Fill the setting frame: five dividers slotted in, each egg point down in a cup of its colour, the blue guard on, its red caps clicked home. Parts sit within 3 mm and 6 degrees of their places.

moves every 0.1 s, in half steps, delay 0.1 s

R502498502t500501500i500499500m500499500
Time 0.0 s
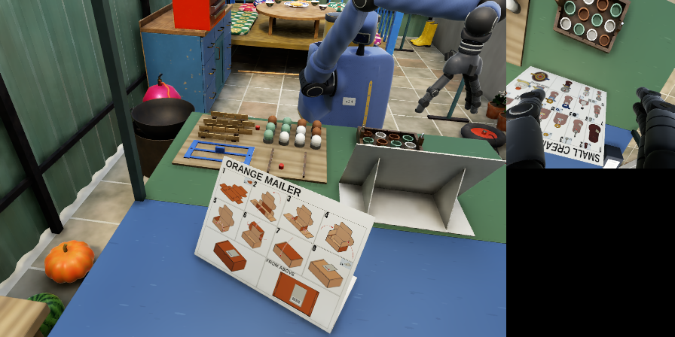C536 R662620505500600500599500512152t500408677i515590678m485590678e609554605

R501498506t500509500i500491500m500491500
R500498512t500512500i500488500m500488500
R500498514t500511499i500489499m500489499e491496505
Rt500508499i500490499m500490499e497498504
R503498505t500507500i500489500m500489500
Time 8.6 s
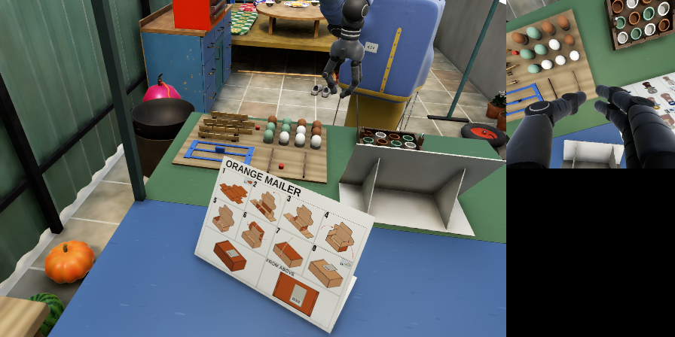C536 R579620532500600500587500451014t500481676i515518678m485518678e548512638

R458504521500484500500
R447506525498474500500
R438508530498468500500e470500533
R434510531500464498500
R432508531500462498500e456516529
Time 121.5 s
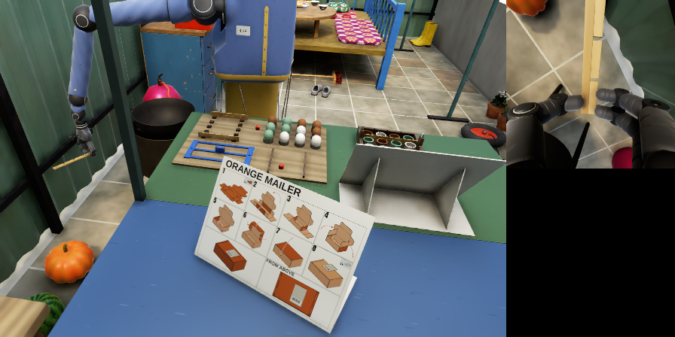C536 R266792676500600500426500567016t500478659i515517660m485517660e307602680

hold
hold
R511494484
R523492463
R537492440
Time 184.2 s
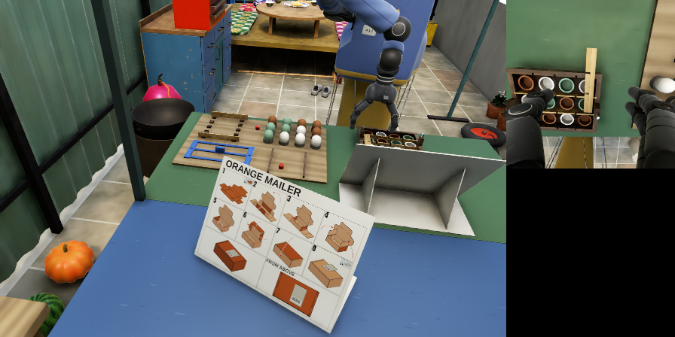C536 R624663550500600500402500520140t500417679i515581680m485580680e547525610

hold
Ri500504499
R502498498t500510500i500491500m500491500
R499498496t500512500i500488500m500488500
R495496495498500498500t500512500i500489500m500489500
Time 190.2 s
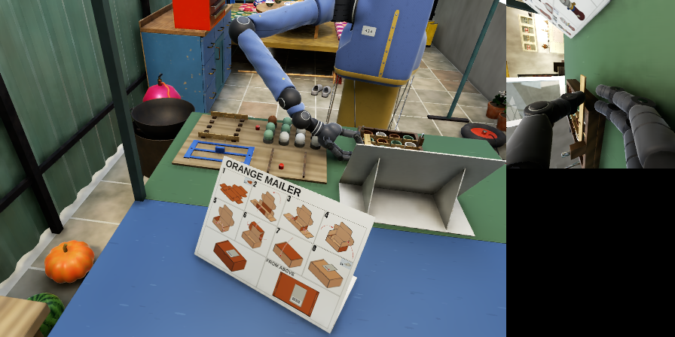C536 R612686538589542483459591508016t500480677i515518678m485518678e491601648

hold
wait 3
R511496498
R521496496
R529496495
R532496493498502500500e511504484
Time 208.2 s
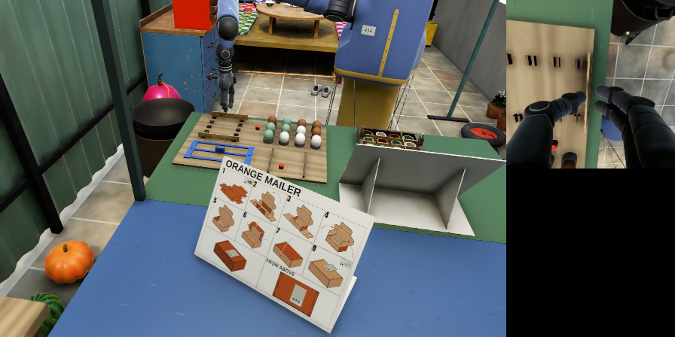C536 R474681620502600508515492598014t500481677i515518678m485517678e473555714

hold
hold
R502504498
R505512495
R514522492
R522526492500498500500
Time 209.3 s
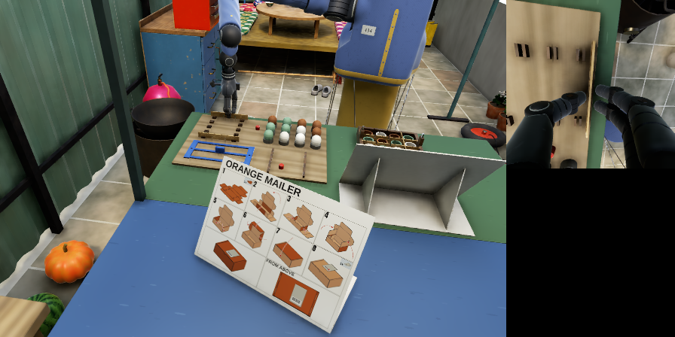C536 R478688618502600509515491599014t500481677i515518678m485517678e473560711

hold
Rt500504500i500497500m500496500
Rt500505500i500496500m500495500
Rt500505500m500495500
Rt500505500i500496500m500495500
Rt500505500i500496500m500495500
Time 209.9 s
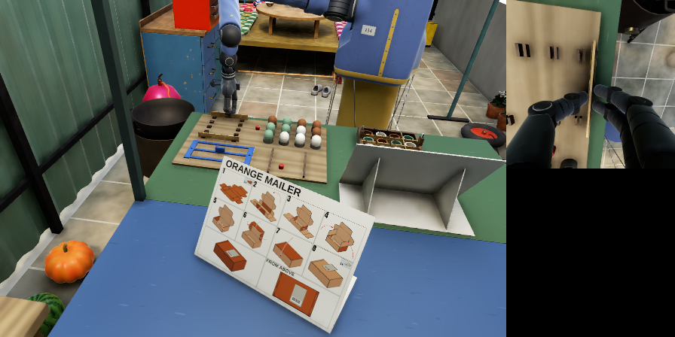C536 R478688618502600508515492599006t500485677i515514678m485513678e473560711

Rt500505500i500496500m500495500
Rt500500499i500499501m500500499
Rt500507496i500496498m500494497
Rt500514493i500490495m500489495
Rt500520490i500486493m500485493
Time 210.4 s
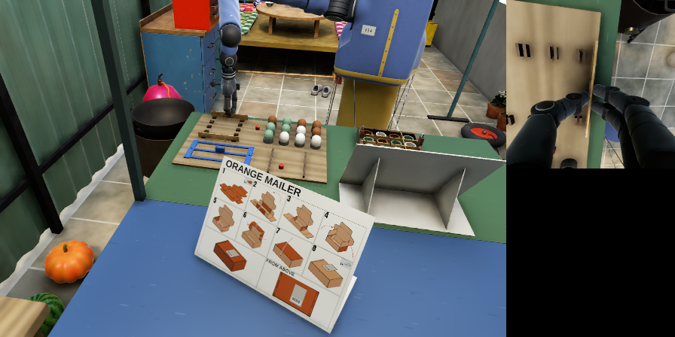C536 R478688618502600508515492599000t500488676i515511678m485510678e473560711

R502494500t500518491
R504482501
R504466501m500486494
R506442499500496500500
R511424498502492500500
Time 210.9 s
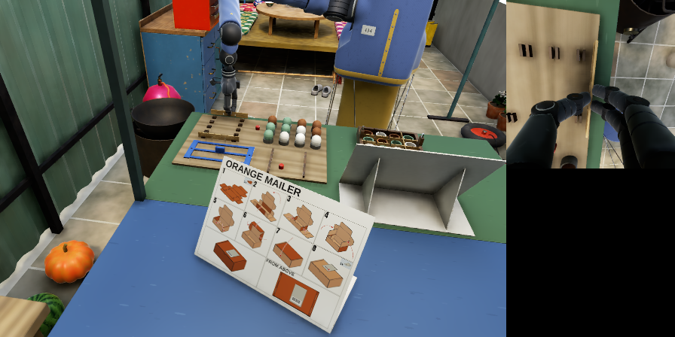C536 R478683618502600508514492599000t500490676i515511677m485510677e473558713

R530412491502484500500
R556414483500476500500e511460486
R580434473500472500500e512460468
R597460466502472500500e511470451
R606482464502472500500e511478439
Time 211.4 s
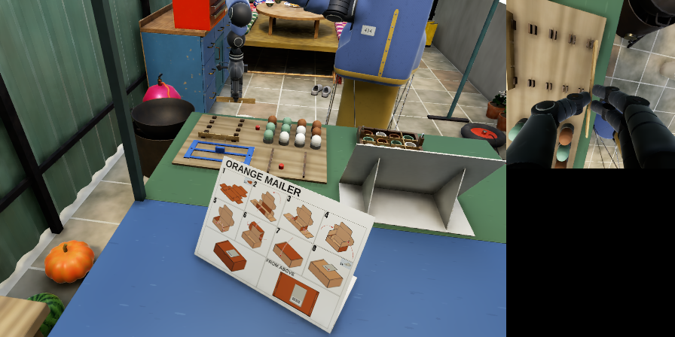C536 R488665615500600508499492600000t500490676i515511677m485510677e475550711

R608494464500472500500e513480437
R608498464500472498500e516478432
R609498466500472498500
R610496465500472498500
R608496464500472498500
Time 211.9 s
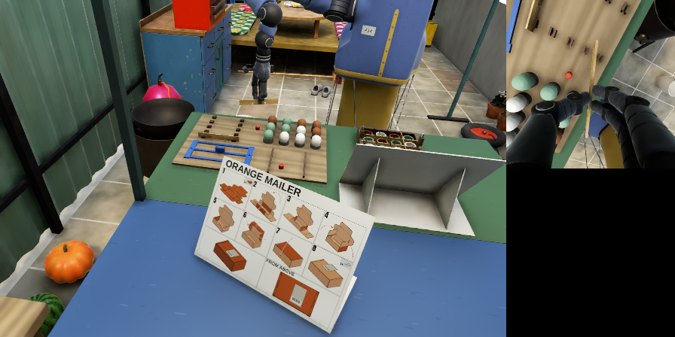C536 R518664605497600509471491595000t500490676i515511677m485510677e481542689

R608496464500472498500e526484421
R609498466498472498500e532482420
R610496465498472500500e535484419
R608498466498472500500e537488419
R608498464500472498500e541488416
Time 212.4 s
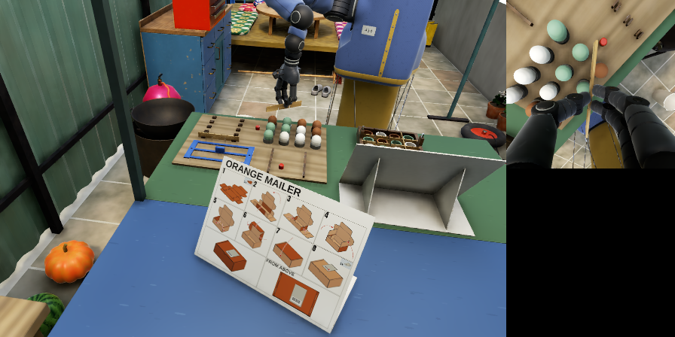C536 R543663597495600508450491586000t500490676i515511677m485510677e488538671

R608498466500472498500e546490415
R608496464500472498500e549492415
R608496464498472498500e553492420
R608498466498472498500
R608496466500472500500
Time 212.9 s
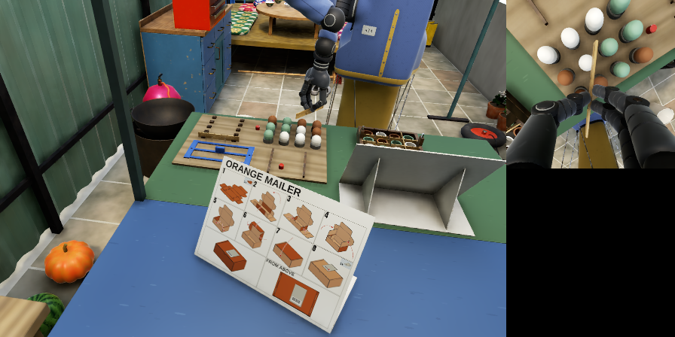C536 R573663586494600506428491569000t500490676i515511677m485510677e506533643

R608496464500472500500
R608496464500472500500e571496421
R608498466498472498500e574494428
R608498466498472498500e577496430
R608498466498472500500e579500433
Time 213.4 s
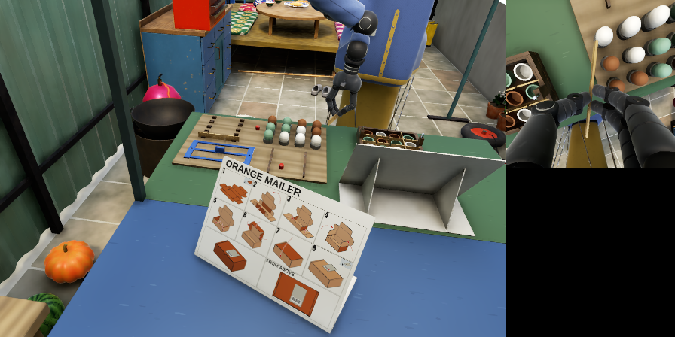C536 R601663577492600504413491548000t500490676i515511677m485510677e526531622

R608498464500472500500e581502435
R608498464500472498500e582502439
R606502466500472498500
R599510469498476500500
R586522473498482500500
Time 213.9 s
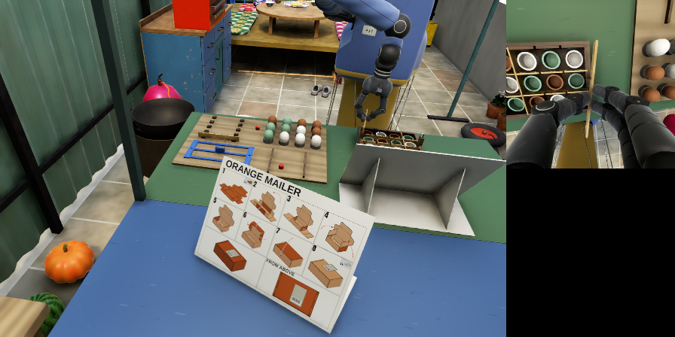C536 R628664568491600503404491525000t500490676i515511677m485510677e550531606

R553538485498490500500
R519550495
R500544500
R500528502
R502512502
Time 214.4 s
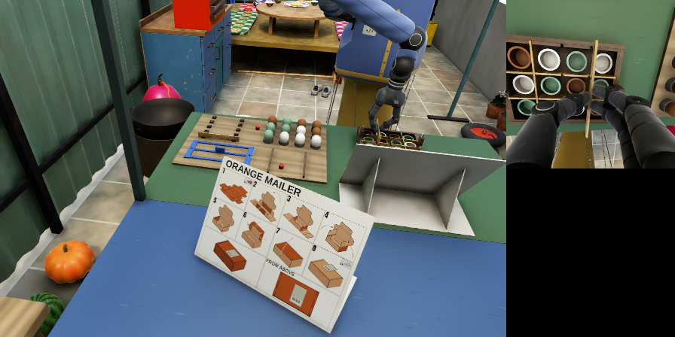C536 R637674565491600502402491519000t500490676i515511677m485510677e556538600

hold
hold
hold
hold
hold
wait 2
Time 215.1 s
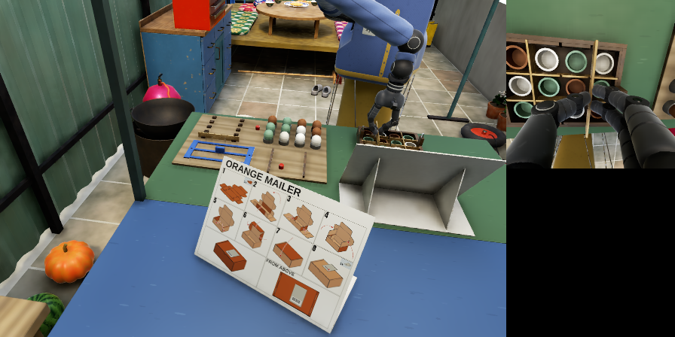C536 R637675565491600501402491519000t500490676i515511677m485510677e555539599

R504502503502498500500
R506506503504498501500
R506508503506496501500e509506494
R506508501506496501500e511504494
R506506503504498501500
R504506501
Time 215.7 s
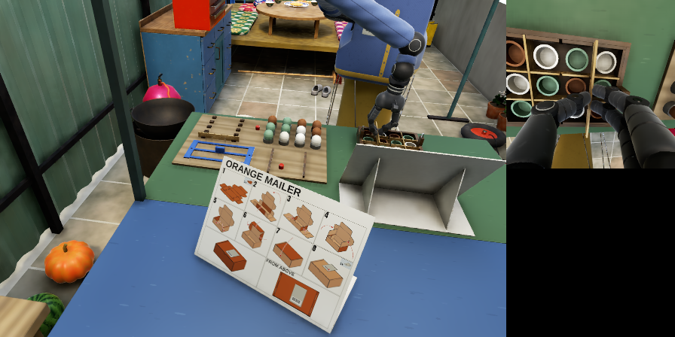C536 R638677566491599505402490516000t500490676i515511677m485510677e558540598

R500504500
hold
R500500502
R500500502
R500502498
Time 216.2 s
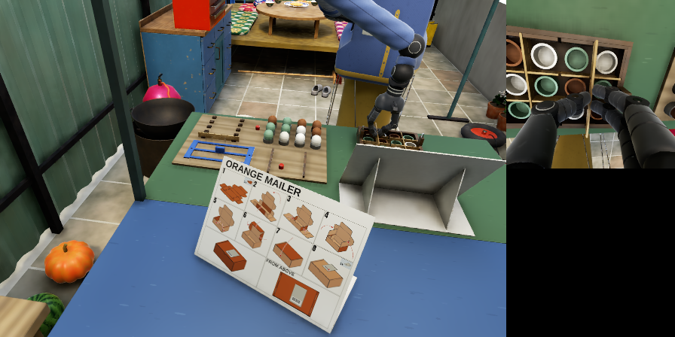C536 R638678566491599505402490516000t500490676i515511677m485510677e558541598

R501502496
R503504496498498502500
R504502501
R504502501498500500500
R504502501498502500500
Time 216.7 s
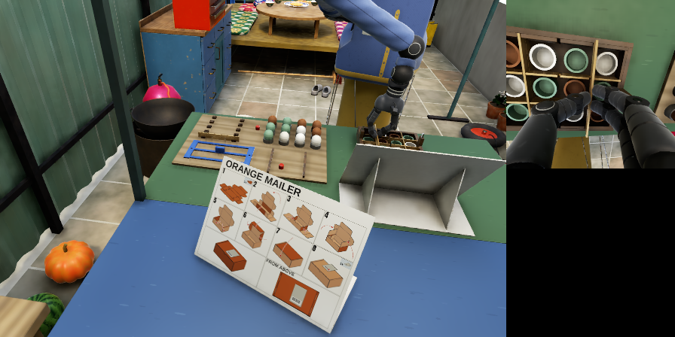C536 R637680565490599504402490515000t500490676i515511677m485510678e558541598

R506500501
R506500501498502502500t500516493i500486494
R502500500
R500502502498498500500
R500504502498498500500
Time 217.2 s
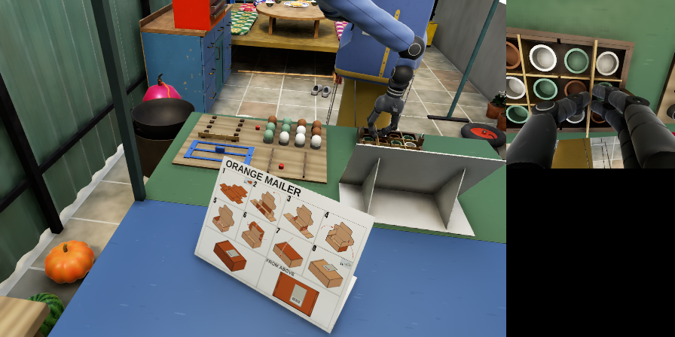C536 R638680565490599503402490517000t500489676i515510677m485510678e558541597

R502508502
R504508503
R503506505
R504504503498500502500
R504504503
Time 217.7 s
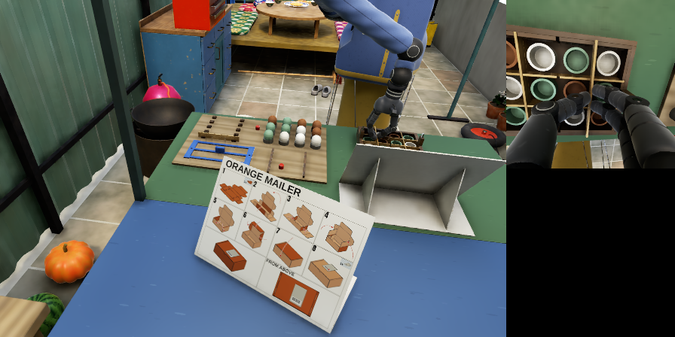C536 R638682565490600502402490516000t500489676i515511677m485510678e558543597

R502504502
R502500502
hold
hold
hold
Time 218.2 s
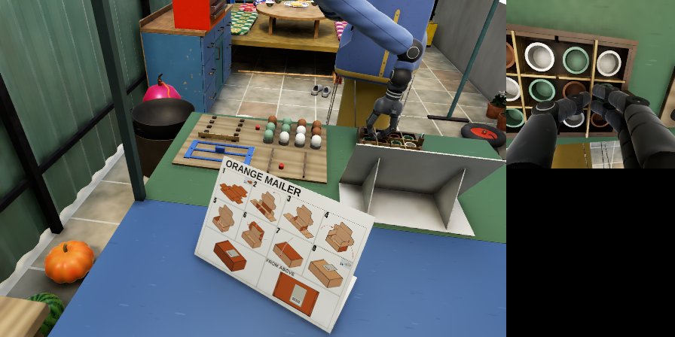C536 R638683566490599501402490516000t500489676i515511677m485510678e558543597

Rt500509496i500493497m500493497
Rt500499500i500499500m500499500
R504496503t500498500i500501500m500501500
R502492502t500497500i500503500m500503500
R502482500t500497500i500504500m500504500
R502468500500502500500t500495500i500505500m500505500
R494446501500506500500m500505500
R479430502500512500500t500497500
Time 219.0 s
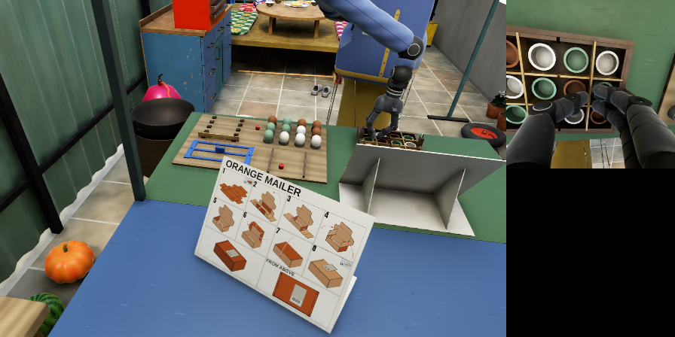C536 R637679566490599501402490517009t500483676i515516678m485515678e557539599

R449432503500520500500
R420446502500524500500t500499500e430468551
R400466503500528500500e419482555
R394484504500528500500e420496553
R391496505502528500500
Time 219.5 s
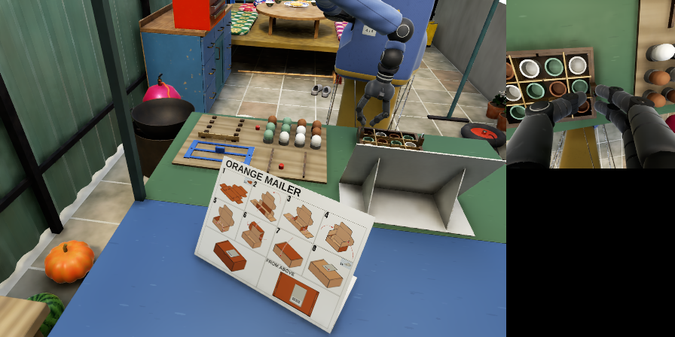C536 R619665566491600502407491536014t500481676i515517678m485517678e539532612

R392498503502528500500
R392498503500528500500
R391498505500526502500e429508557
R391498505500526502500e437506556
R392496503500528502500e441506557
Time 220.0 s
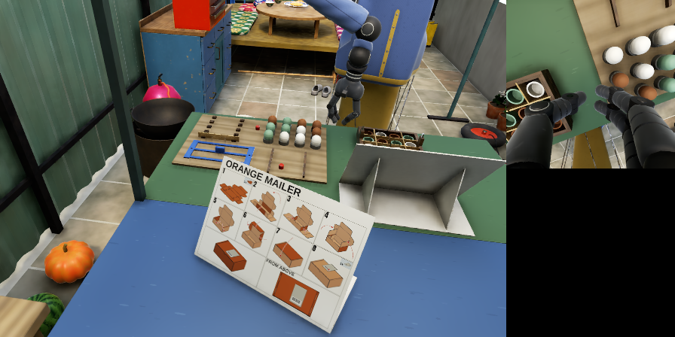C536 R590665567493600505419491558014t500481676i515517678m485517678e519534627

R392498503500528500500
R392496503500526500500
R389498505500526502500
R391498505500528502500
R392498503500528502500e458510552
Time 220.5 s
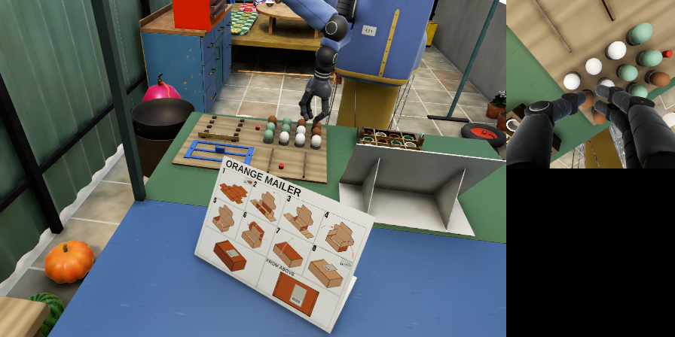C536 R564665567494600507434491574014t500481676i515517678m485517678e506537640

R391498505500528502500e463510548
R392496503500526502500e465512547
R391498505500528502500e468516545
R391496505500528502500
R391496505500528502500
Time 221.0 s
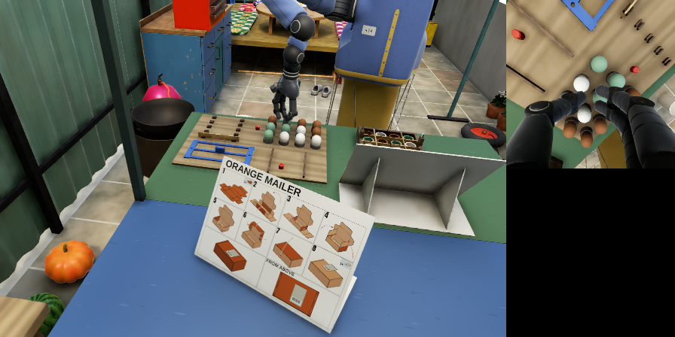C536 R534666568496600508455491589014t500481676i515517678m485517678e496539653

R391496505500526500500
R391498505500526500500e481514527
R392498503500526502500
R392496503499528504500
R391496505500528502500
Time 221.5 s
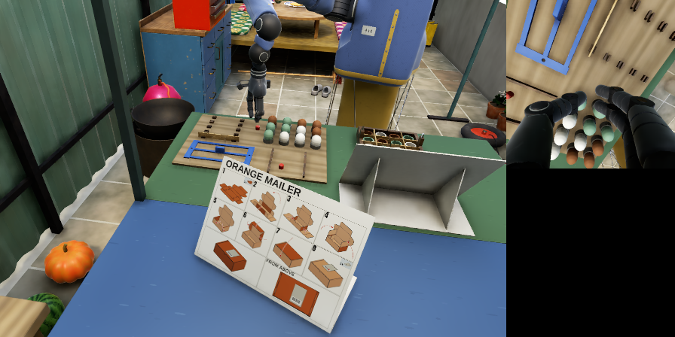C536 R502666568499600509480491598014t500481676i515517678m485517678e489543664

R391498505500528502500
R391502505500526502500
R396506504500526502500e495524495
R408522504500526502500e495530491
R424540503500524502500e497538483
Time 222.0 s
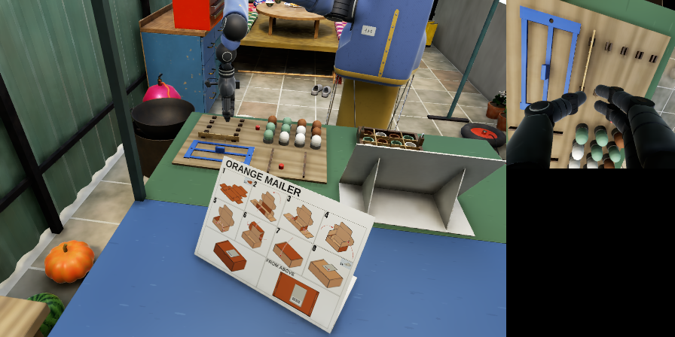C536 R474667569502600509505491599014t500481676i515517678m485517678e487549665

R449552503500518502500e497540483
R475550502499510504500
R494538501499504504500
R502522500
R504508501
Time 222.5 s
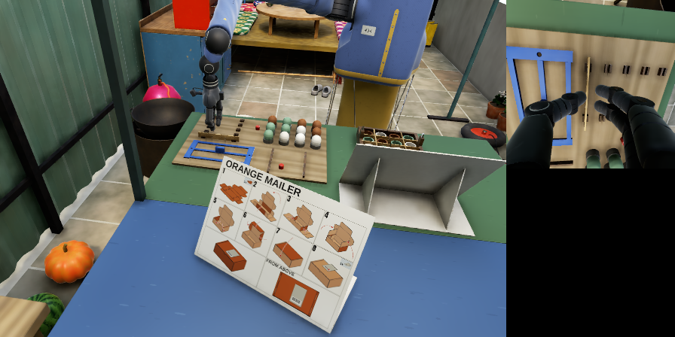C536 R464679569502600509516491598014t500481676i515517678m485517678e486556663

hold
hold
hold
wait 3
R511504498
R517514495
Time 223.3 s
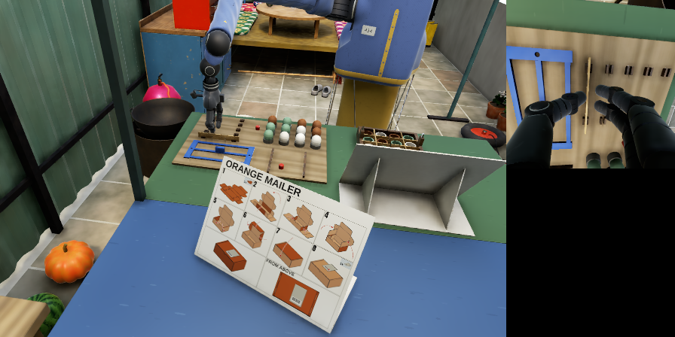C536 R464681569501600509516491598014t500481676i515517678m485517678e486556663

R524524492500498500500
R527528495
R523524498
R512516500
R506506499
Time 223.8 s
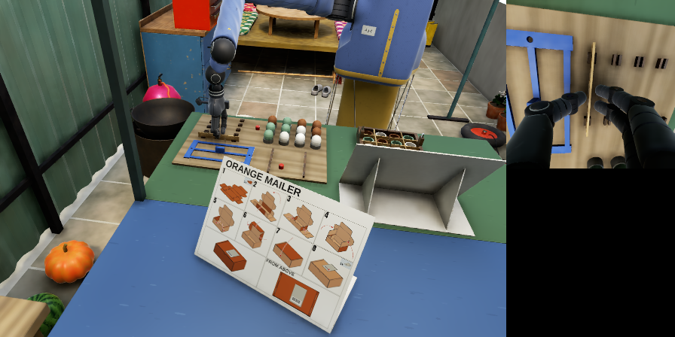C536 R469687567501600509515491598014t500481676i515517678m485517678e486560661

hold
R504496501
hold
Rt500504500i500497500m500496500
Rt500505500i500496500
Rm500495500
Rt500505500i500496500m500495500
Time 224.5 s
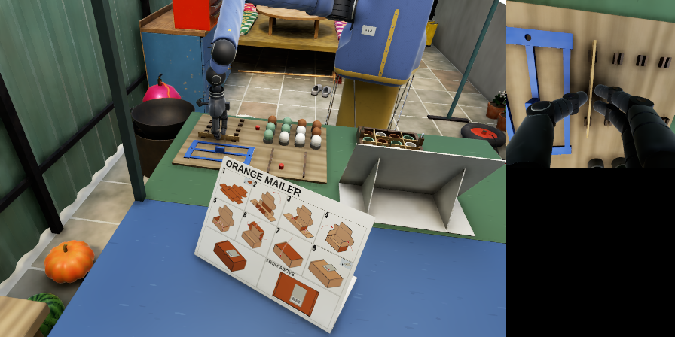C536 R469688567501600509515491598009t500484676i515515678m485515678e486560661

Rt500505500i500496500m500495500
Rt500505500i500496500m500495500
Rt500499500i500499500m500500499
Rt500507497i500496498m500495498
Rt500514493i500490496m500489495
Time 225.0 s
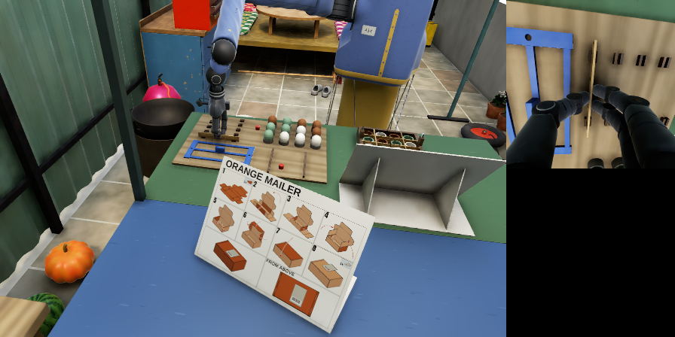C536 R469688567501600509515491598002t500487677i515512678m485511678e486560661

Rt500520490i500487494m500485494
R502494500t500518491i500487494
R504480501t500518491i500487494
R504464501
R506440501500498500500
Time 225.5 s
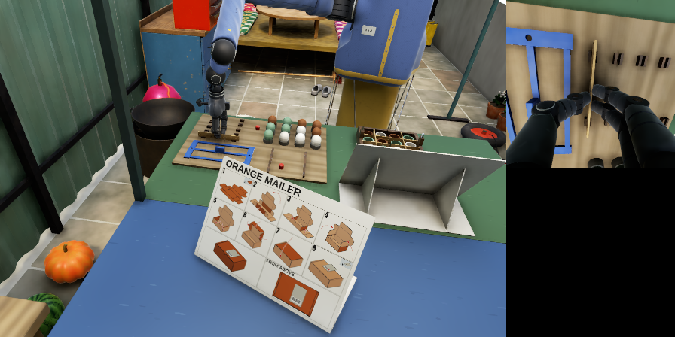C536 R469687567501600509515491598000t500490676i515511677m485510678e486559661

R512422502500492500500
R533410500500484500500e511450506
R557412500500478500500
R586434497500474500500
R604462496502474500500
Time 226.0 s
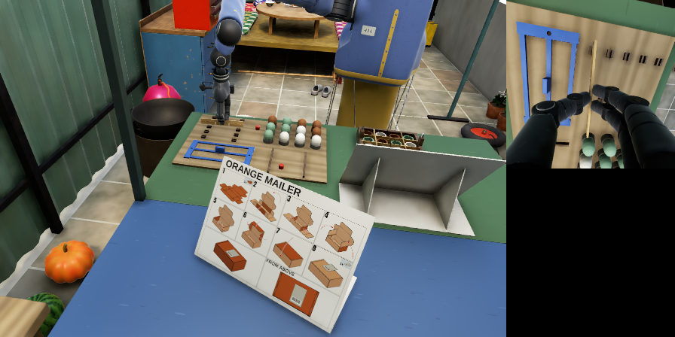C536 R475668567500600508505492600000t500490676i515511677m485510678e487548665

R612484495502474498500
R614492496500474498500e514488478
R616498496500472498500e514488476
R618498497500472500500e517490471
R618498497500474498500e518494467
